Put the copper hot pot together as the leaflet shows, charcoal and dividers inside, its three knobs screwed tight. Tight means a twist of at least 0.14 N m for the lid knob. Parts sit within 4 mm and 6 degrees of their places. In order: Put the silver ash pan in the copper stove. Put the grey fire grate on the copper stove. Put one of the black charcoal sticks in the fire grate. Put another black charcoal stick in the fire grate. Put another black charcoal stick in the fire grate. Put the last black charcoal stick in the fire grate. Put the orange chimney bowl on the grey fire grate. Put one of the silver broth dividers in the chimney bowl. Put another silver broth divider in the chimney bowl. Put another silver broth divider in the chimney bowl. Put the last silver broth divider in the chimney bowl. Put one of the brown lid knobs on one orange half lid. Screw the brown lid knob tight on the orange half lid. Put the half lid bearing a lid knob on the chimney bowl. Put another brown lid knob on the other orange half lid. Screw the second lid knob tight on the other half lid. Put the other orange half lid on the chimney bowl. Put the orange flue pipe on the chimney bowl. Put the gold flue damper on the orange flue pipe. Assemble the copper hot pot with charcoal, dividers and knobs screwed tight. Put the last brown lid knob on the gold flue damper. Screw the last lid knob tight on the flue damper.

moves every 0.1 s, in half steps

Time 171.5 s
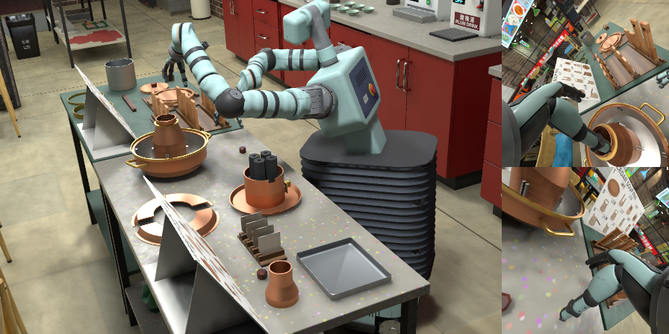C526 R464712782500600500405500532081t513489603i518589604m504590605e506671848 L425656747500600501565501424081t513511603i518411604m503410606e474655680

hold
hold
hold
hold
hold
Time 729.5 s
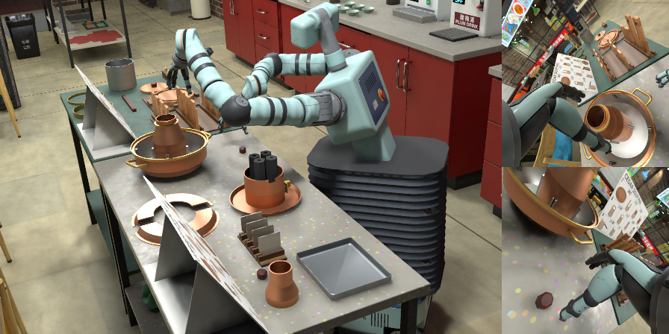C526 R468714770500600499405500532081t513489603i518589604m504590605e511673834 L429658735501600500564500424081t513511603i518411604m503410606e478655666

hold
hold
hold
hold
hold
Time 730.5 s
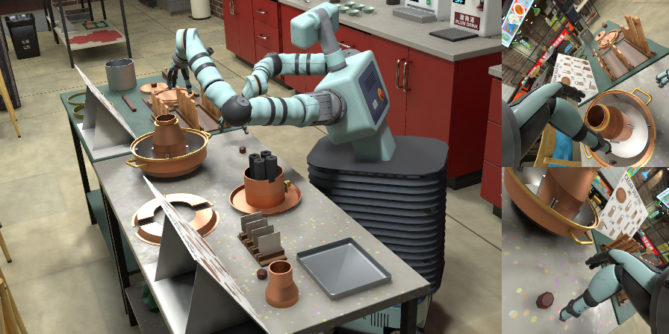C526 R468714768500600500405500532081t513489603i518589604m504590605e511672833 L430658733501600501565500424081t513511603i518411604m503410606e479655665

B506494500
B515484499
B522476499
B523475499
B517481500
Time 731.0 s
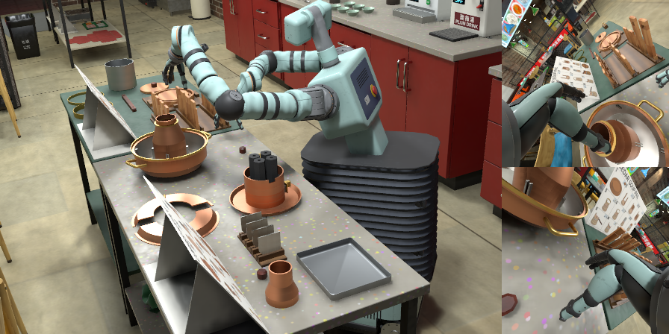C526 R463715783500600499405501533081t513489603i518589604m504590605e507673846 L424659749501600500564499423081t513511603i518411604m503410606e474655678

hold
hold
hold
hold
hold
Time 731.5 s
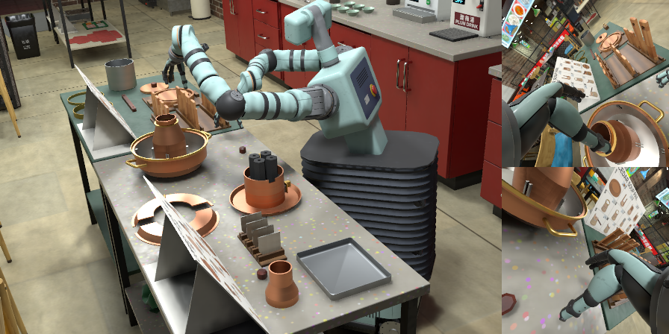C526 R464714782500600500405500532081t513489603i518589604m504590605e506672847 L425658747500600501564500424081t513511603i518411604m503410606e474655679

hold
hold
hold
hold
hold
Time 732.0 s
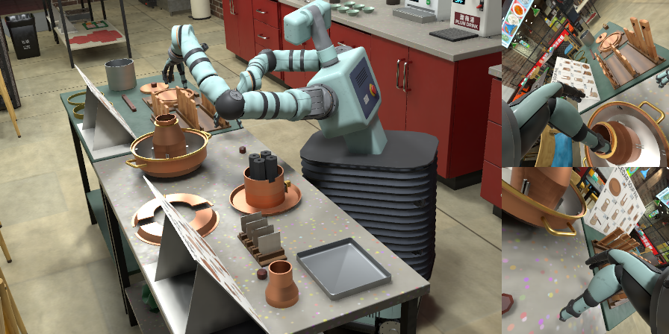C526 R463714782500600500405500532081t513489603i518589604m504590605e506672847 L425658747500600501564500424081t513511603i518411604m503410606e474655679

hold
hold
hold
hold
hold
hold
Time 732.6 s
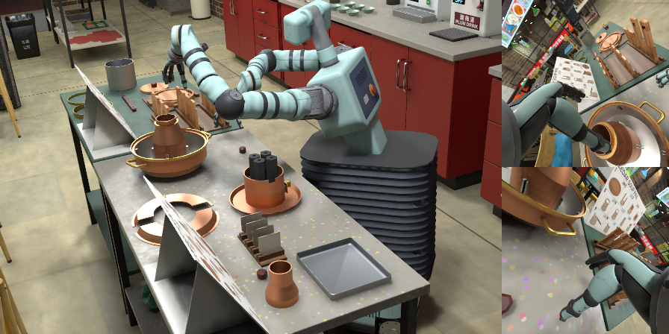C526 R463714783500600500405500532081t513489603i518589604m504590605e506672847 L425658747501600501564500424081t513511603i518411604m503410606e473655679

hold
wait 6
B495505500
B485515500
B477523500
B477524501
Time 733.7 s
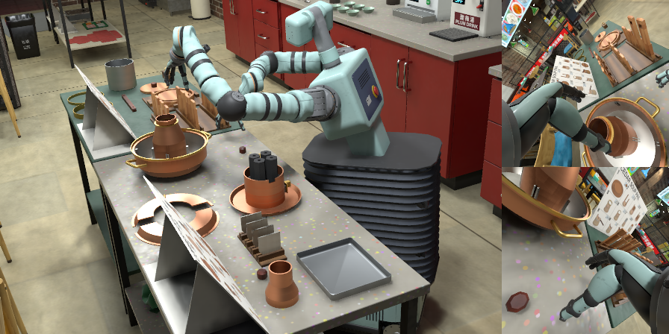C526 R466714776500600499405500532081t513489603i518589604m504590605e509672840 L428658741501600500564500423081t513511603i518411604m503410606e477655672

B483517501
hold
hold
hold
hold
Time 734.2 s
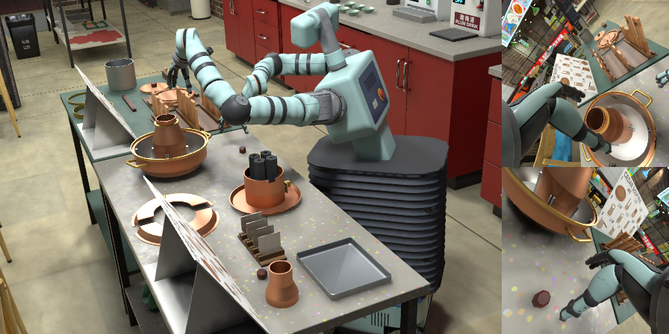C526 R468715771500600499405501532081t513489603i518589604m504590605e511673835 L429659736501600500564499424081t513511603i518411604m503410606e478655667

hold
hold
hold
hold
hold
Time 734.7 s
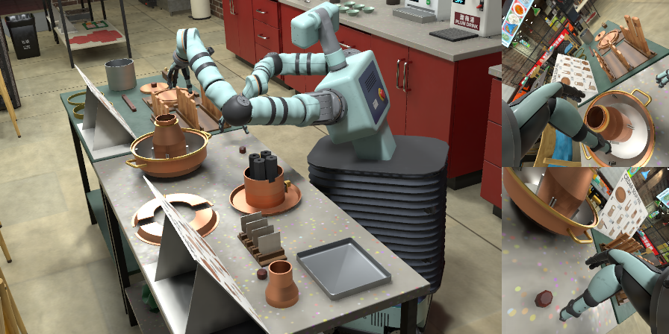C526 R469714769500600500405500532081t513489603i518589604m504590605e511672834 L430658734501600500565500424081t513511603i518411604m503410606e479655666

hold
hold
hold
hold
B506494500
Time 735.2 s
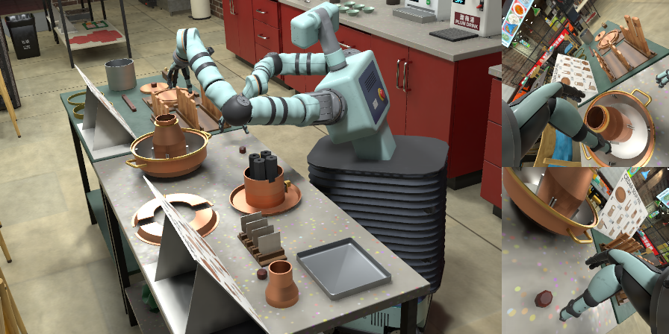C526 R469714769500600500405500532081t513489603i518589604m504590605e511672834 L430658734501600501565500424081t513511603i518411604m503410606e479655666

B516484500
B524476500
B525475499
B518482499
hold
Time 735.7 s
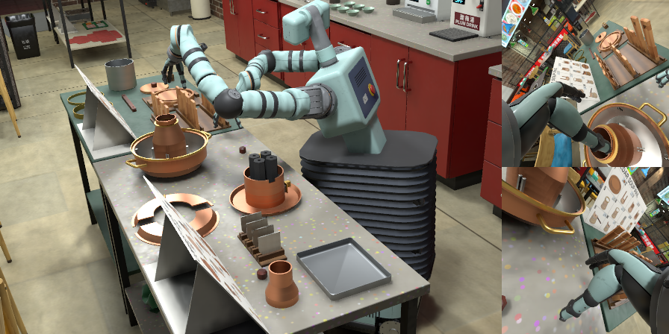C526 R462715785501600499405501532081t513489603i518589604m504590605e506672848 L423659751501600499564499423081t513511603i518411604m503410606e473655680

hold
hold
hold
hold
hold
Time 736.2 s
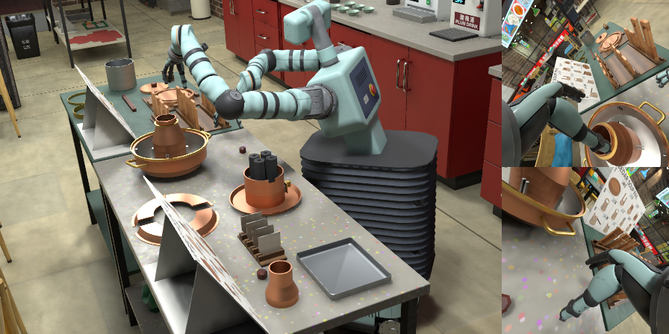C526 R463714784500600500405500532081t513489603i518589604m504590605e506672848 L424658748501600500564500424081t513511603i518411604m503410606e473655681

hold
hold
hold
hold
hold
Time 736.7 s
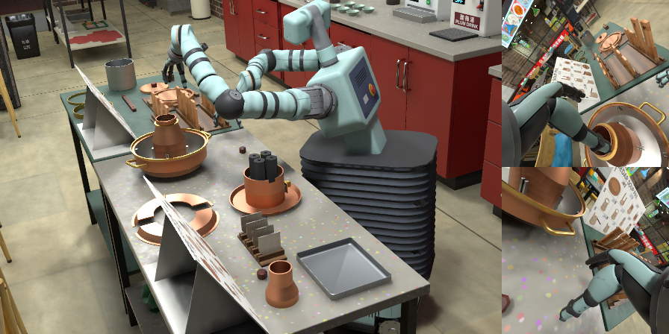C526 R463714783500600500405500532081t513489603i518589604m504590605e506672848 L424658748501600501564500424081t513511603i518411604m503410606e473655680

hold
hold
hold
hold
hold
hold
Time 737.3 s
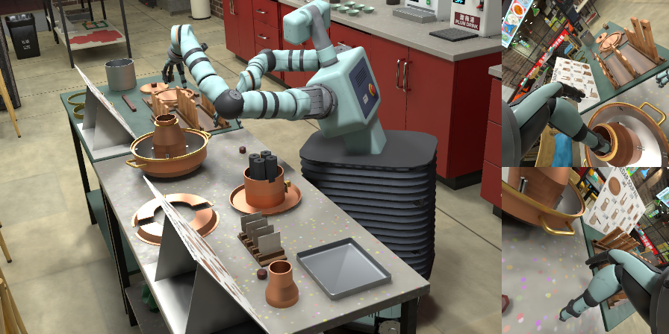C526 R463714783500600500405500532081t513489603i518589604m504590605e506672848 L424658748501600501564500424081t513511603i518411604m503410606e473655680

hold
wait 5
B499501500
B493506500
B483516501
B475523501
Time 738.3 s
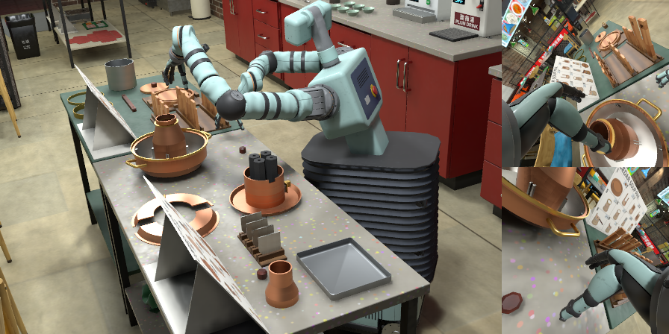C526 R465714778500600499405501532081t513489603i518589604m504590605e507672843 L427658743501600500565499424081t513511603i518411604m503410606e475655675

B474523501
B481517501
hold
hold
hold
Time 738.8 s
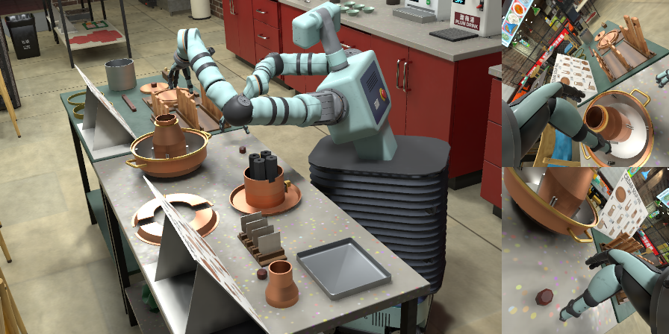C526 R469714769500600500405500532081t513489603i518589604m504590605e512673834 L431658734501600500565500424081t513511603i518411604m503410606e479655667

hold
hold
hold
hold
hold
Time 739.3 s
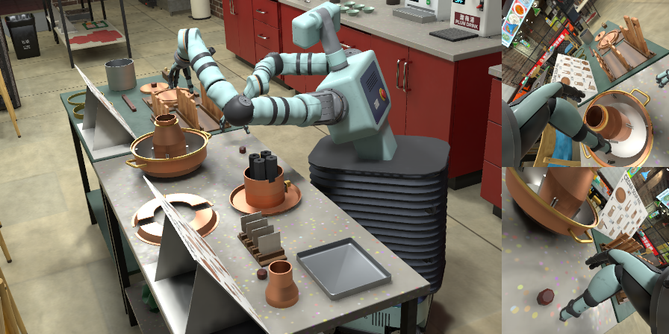C526 R470714769500600500405500532081t513489603i518589604m504590605e512672834 L431658733500600501565500424081t513511603i518411604m503410606e480655666

hold
hold
hold
hold
hold
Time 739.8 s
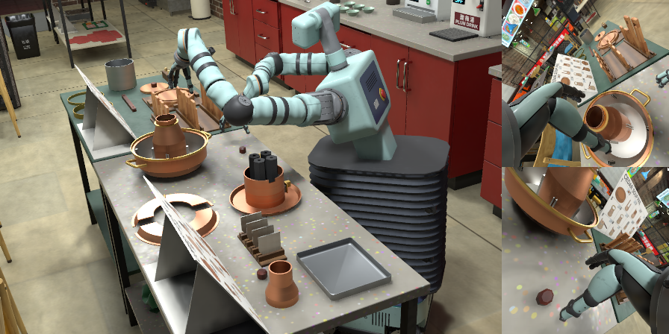C526 R469714769500600500405500532081t513489603i518589604m504590605e512672834 L431658734500600501565500424081t513511603i518411604m503410606e480655666

B502498500
B509490500
B519481501
B525476501
B523478501
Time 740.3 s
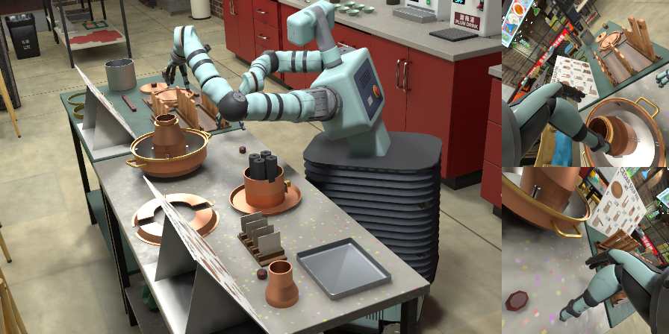C526 R464714781500600500405500532081t513489603i518589604m504590605e508673844 L426658746501600500565500424081t513511603i518411604m503410606e476655676

B513486501
hold
hold
hold
hold
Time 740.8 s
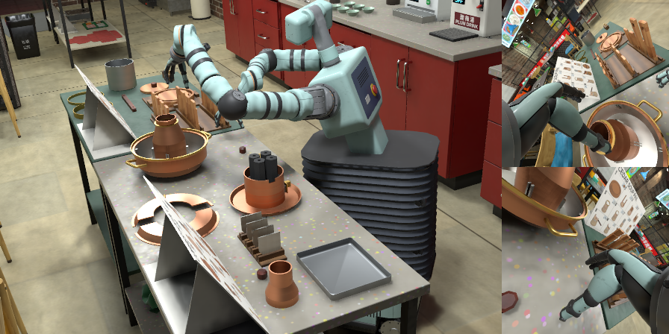C526 R464714782500600500405500532081t513489603i518589604m504590605e506672847 L426658746500600501565501424081t513511603i518411604m503410606e475655679

hold
hold
hold
hold
hold
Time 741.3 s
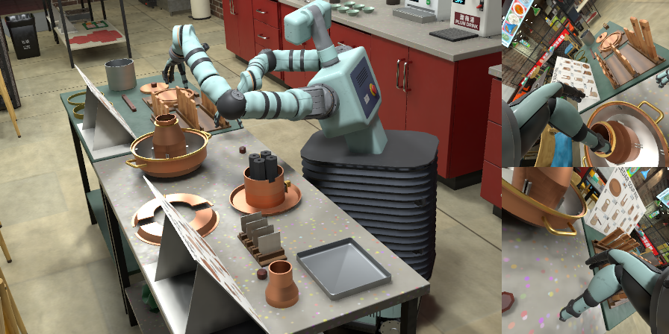C526 R464714782500600500405500532081t513489603i518589604m504590605e506672847 L425658747500600501565500424081t513511603i518411604m503410606e475655679

hold
hold
hold
hold
hold
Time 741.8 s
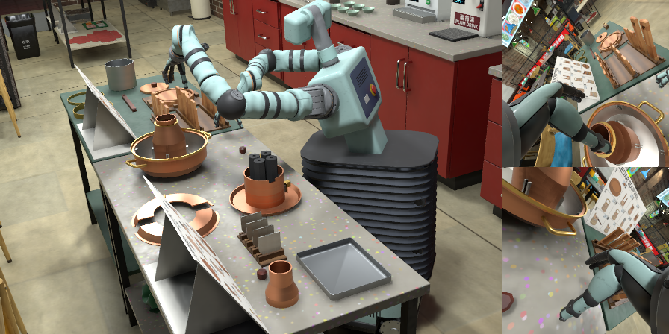C526 R464714783500600500405500532081t513489603i518589604m504590605e506672848 L425658747501600501565500424081t513511603i518411604m503410606e475655679

hold
hold
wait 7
B495505500
B485516499
B477524498
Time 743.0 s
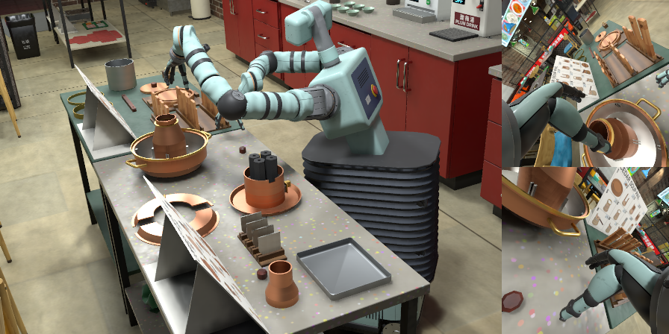C526 R466714778500600499405501532081t513489603i518589604m504590605e508672843 L427658743501600500565499424081t513511603i518411604m503410606e476655675

B476526498
B481521499
B491510500
hold
hold
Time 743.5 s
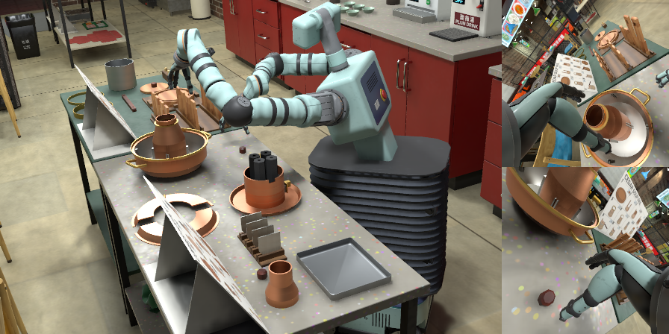C526 R469714769500600500405500532081t513489603i518589604m504590605e512673834 L430658734501600500565500424081t513511603i518411604m503410606e479655666

hold
hold
hold
hold
hold
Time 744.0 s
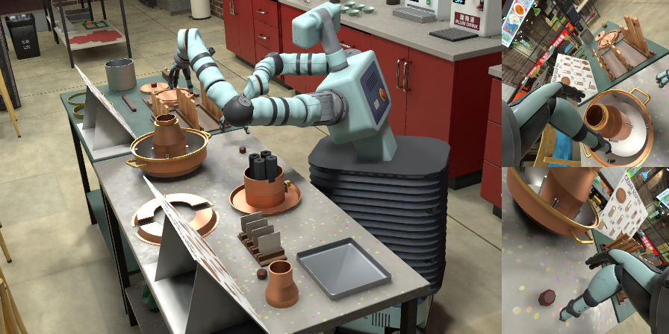C526 R469714768500600500405500532081t513489603i518589604m504590605e512672833 L431658733500600501565500424081t513511603i518411604m503410606e480655665

hold
hold
hold
hold
hold
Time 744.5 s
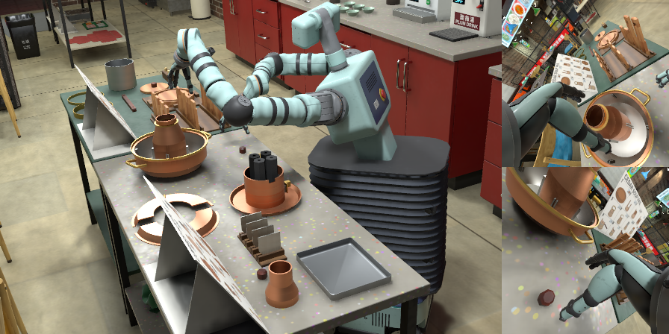C526 R469714768500600500405500532081t513489603i518589604m504590605e512672833 L431658733500600501565500424081t513511603i518411604m503410606e480655665

B503498500
B511490500
B521480501
B526475502
B523478501
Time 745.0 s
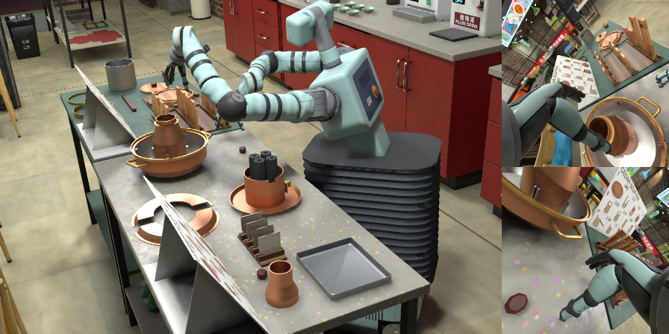C526 R464714781500600499405500532081t513489603i518589604m504590605e507673843 L425658745501600500565500424081t513511603i518411604m503410606e475655676

B513488500
hold
hold
hold
hold
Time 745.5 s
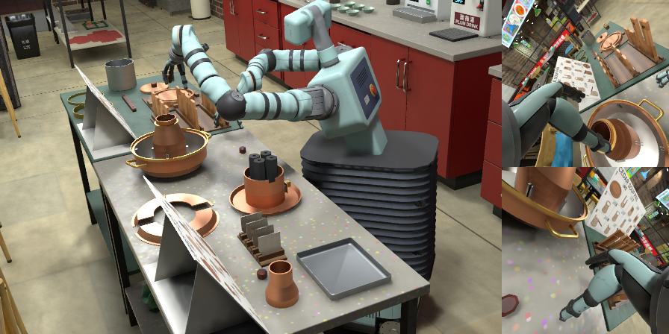C526 R464714781500600500405500532081t513489603i518589604m504590605e505672846 L425658745500600501565501424081t513511603i518411604m503410606e474655678

hold
R501498504
hold
hold
hold
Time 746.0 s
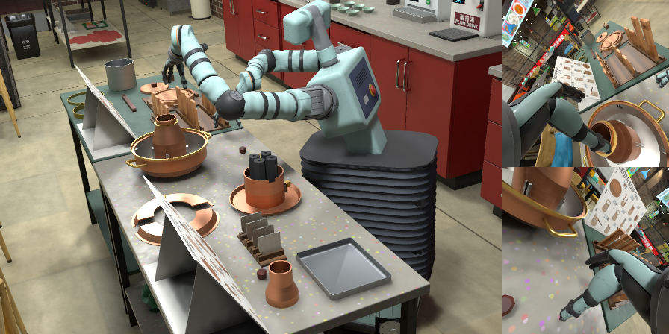C526 R463714782500600500405500532081t513489603i518589604m504590605e505672847 L425658746500600501565500424081t513511603i518411604m503410606e474655679

hold
hold
hold
hold
hold
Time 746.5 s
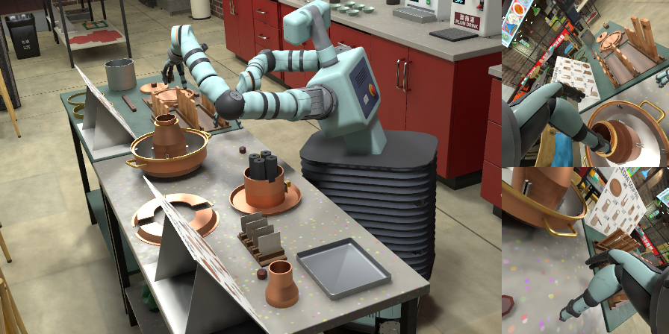C526 R463714782500600500405500532081t513489603i518589604m504590605e505672847 L425658746501600501565500424081t513511603i518411604m503410606e474655679

hold
hold
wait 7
B498502500
B490509499
B479518498
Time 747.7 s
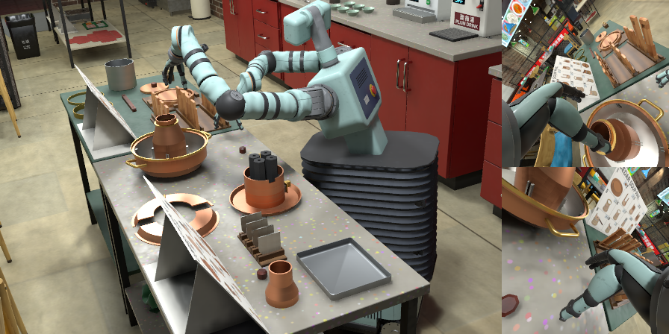C526 R464715780500600499405501532081t513489603i518589604m504590605e506672845 L426659745501600500565499424081t513511603i518411604m503410606e475655676

B474523497
B476521498
B485513499
hold
hold
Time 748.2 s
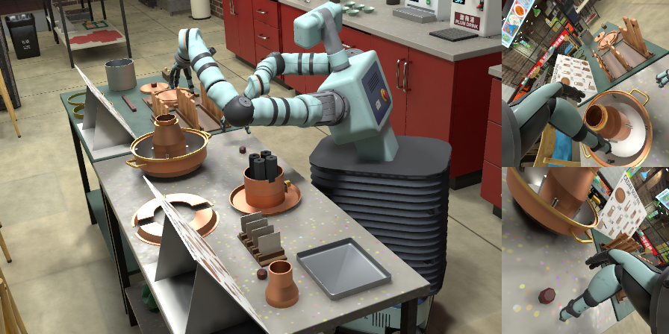C526 R470714769500600500405500533081t513489603i518589604m504590605e513673834 L431658734501600501564500423081t513511603i518411604m503410606e479655666

hold
hold
hold
hold
hold
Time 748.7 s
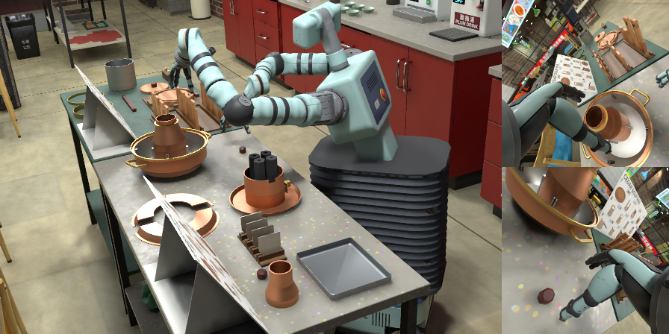C526 R470714769500600500405500532081t513489603i518589604m504590605e513672834 L431658734500600501564500423081t513511603i518411604m503410606e480655666

hold
hold
hold
hold
hold
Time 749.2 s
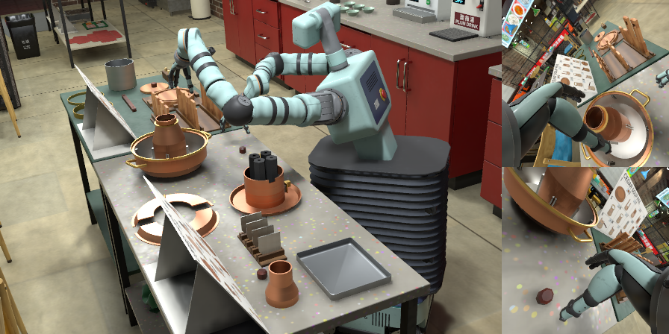C526 R470714769500600500405500533081t513489603i518589604m504590605e513672834 L431658734500600501564500423081t513511603i518411604m503410606e480655666

B501499500
B508493500
B518484501
B525478501
B525478500
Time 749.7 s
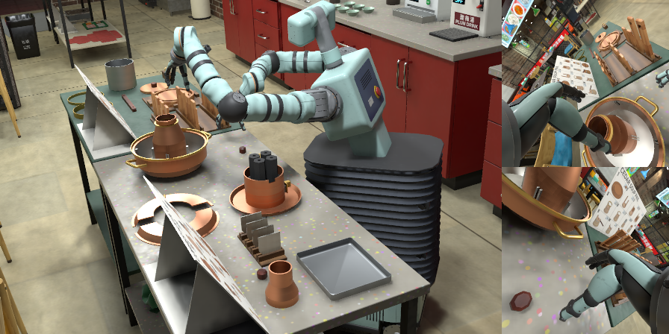C526 R465714780500600500405500532081t513489603i518589604m504590605e509673842 L426658745501600500564500423081t513511603i518411604m503410606e475655675

B517485500
hold
hold
hold
hold
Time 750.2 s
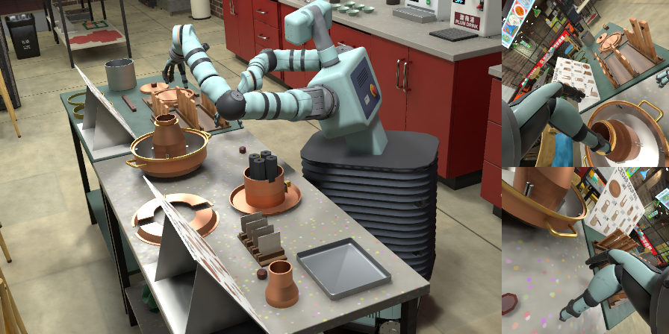C526 R464713781500600500405500532081t513489603i518589604m504590605e506672847 L426657746500600501564501424081t513511603i518411604m503410606e474655679

hold
hold
hold
hold
hold
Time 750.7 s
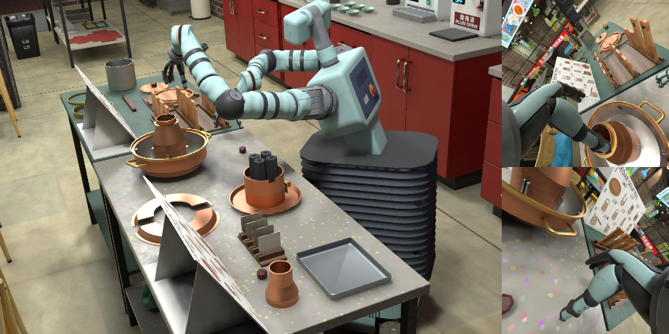C526 R463714782500600500405500532081t513489603i518589604m504590605e506672847 L425658747500600501564500424081t513511603i518411604m503410606e474655679

hold
hold
hold
hold
hold
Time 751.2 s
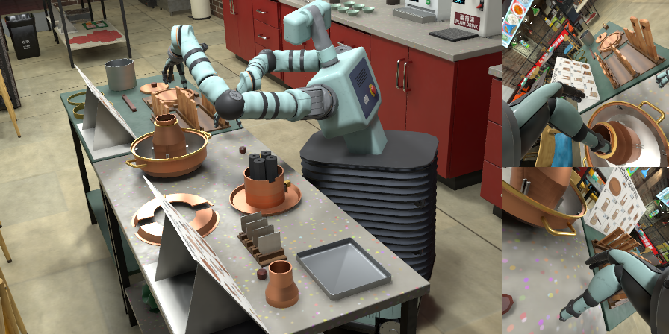C526 R463714782500600500405500532081t513489603i518589604m504590605e506672847 L425658747501600501564500423081t513511603i518411604m503410606e473655679

hold
hold
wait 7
B499501500
B492507500
B482516500
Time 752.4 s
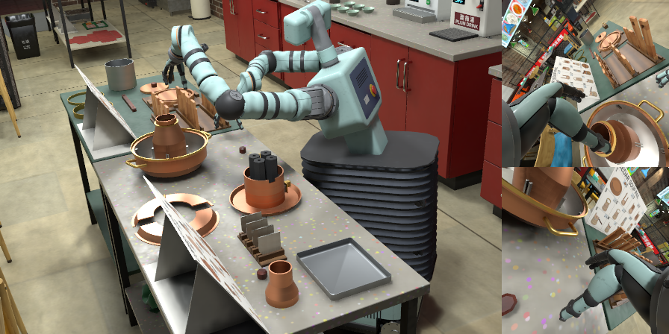C526 R464715781500600499405501532081t513489603i518589604m504590605e507672845 L425659746501600500564499423081t513511603i518411604m503410606e474655677

B476523499
B476522499
B484514500
hold
hold
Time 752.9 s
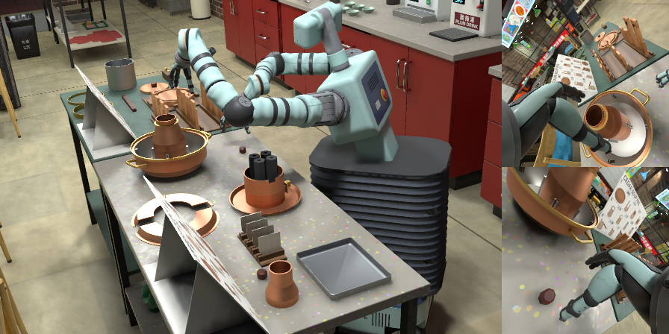C526 R470714769500600500405500532081t513489603i518589604m504590605e512673834 L431658734501600501564500423081t513511603i518411604m503410606e479655667

hold
hold
hold
hold
hold
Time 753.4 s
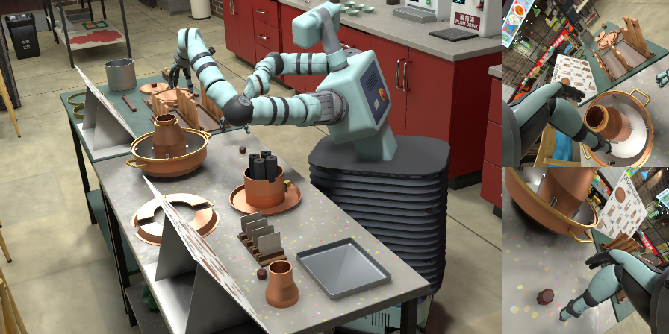C526 R470714769500600500405500532081t513489603i518589604m504590605e512672834 L431658734500600501564500423081t513511603i518411604m503410606e480655666

hold
hold
hold
hold
hold
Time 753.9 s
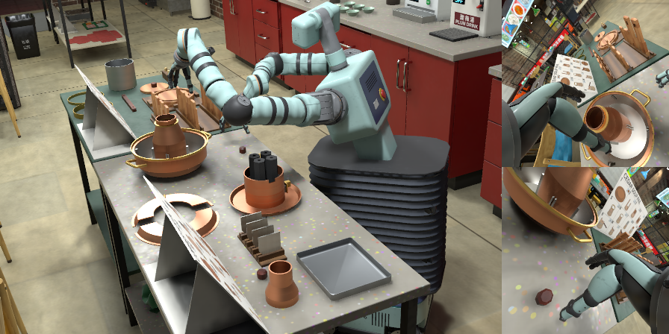C526 R469714769500600500405500532081t513489603i518589604m504590605e512672834 L431658734500600501564500423081t513511603i518411604m503410606e479655666

B501499500
B507494500
B517485501
B524478501
B523477501
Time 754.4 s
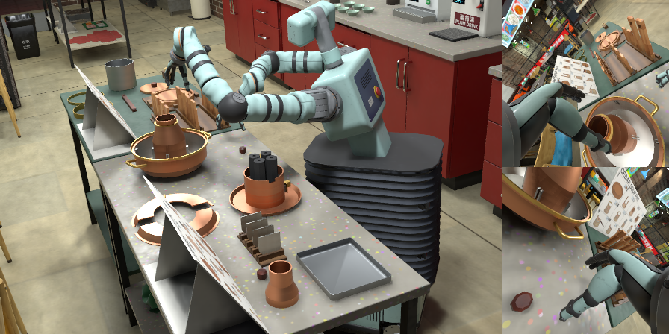C526 R465714779500600500405500532081t513489603i518589604m504590605e508673842 L426658744501600500564500424081t513511603i518411604m503410606e475655675

B516485500
hold
hold
hold
hold
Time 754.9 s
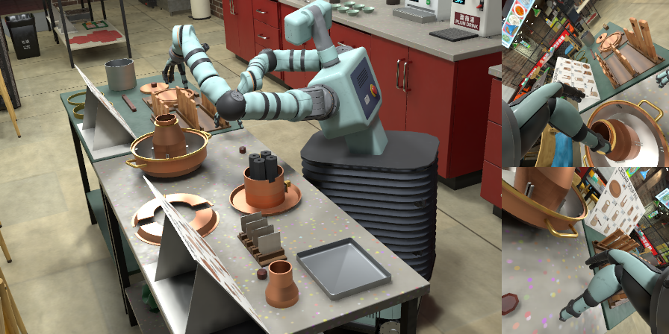C526 R464713781500600500405500532081t513489603i518589604m504590605e506672846 L426657745500600501565501424081t513511603i518411604m503410606e474655678

hold
hold
hold
hold
hold
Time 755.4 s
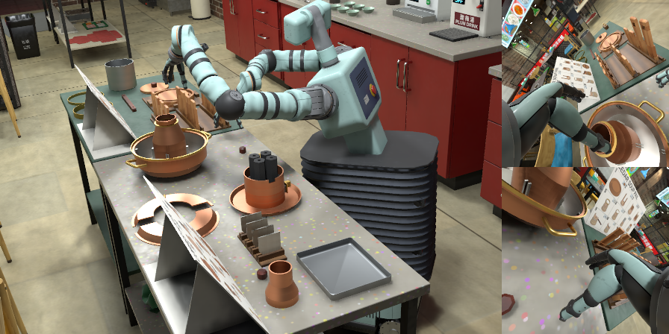C526 R464714782500600500405500532081t513489603i518589604m504590605e506672847 L425658747500600501564500424081t513511603i518411604m503410606e474655679

hold
hold
hold
hold
hold
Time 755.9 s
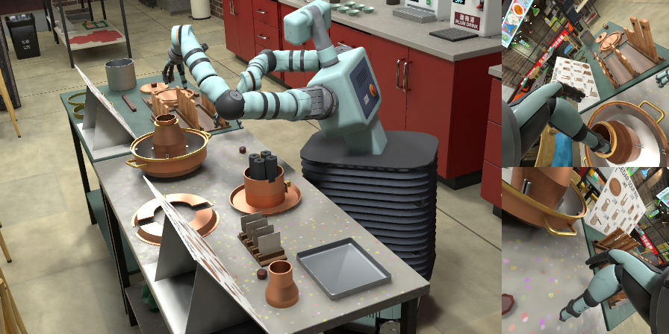C526 R463714782500600500405500532081t513489603i518589604m504590605e506672847 L425658747501600501564500424081t513511603i518411604m503410606e474655679

hold
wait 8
B499501500
B492508500
B483518499
B477524498
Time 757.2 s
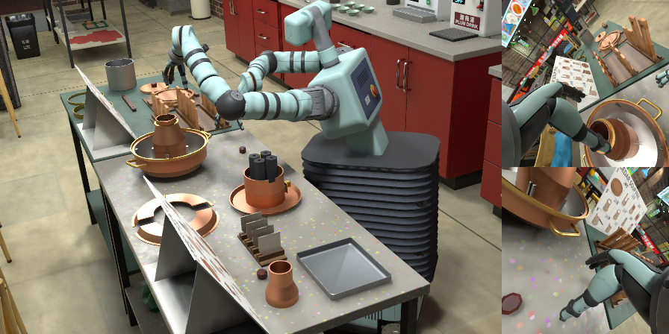C526 R465714779500600499405501532081t513489603i518589604m504590605e508672842 L426658744501600500564499423081t513511603i518411604m503410606e476655674

B477523499
B485515499
hold
hold
hold
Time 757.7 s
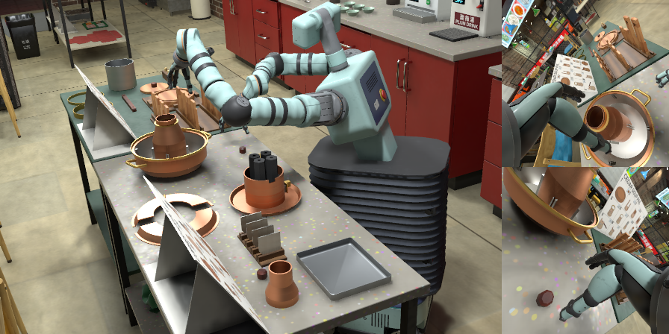C526 R469714769500600500406500533081t513489603i518589604m504590605e512673834 L430658734501600501564500423081t513511603i518411604m503410606e478655667

hold
hold
hold
hold
hold
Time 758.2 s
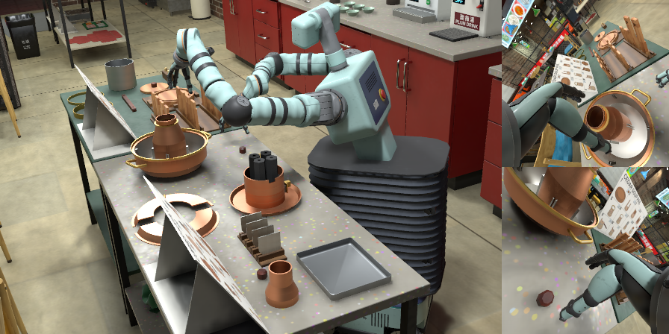C526 R469714769500600500405500533081t513489603i518589604m504590605e512672834 L430658734500600501564500423081t513511603i518411604m503410606e479655666

hold
hold
hold
hold
hold
